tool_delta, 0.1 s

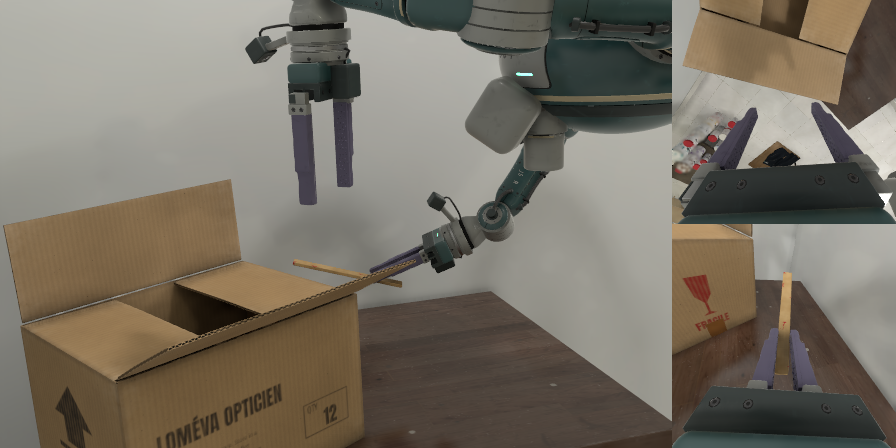R 49 421 1317, -92 39 8, 6 -7 100, 17. L -20 165 857, -1 100 2, 45 -2 89, 80. Camera 590, -1 24 97, 100 6 0

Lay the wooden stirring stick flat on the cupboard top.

R460518503485491512483 L500500500
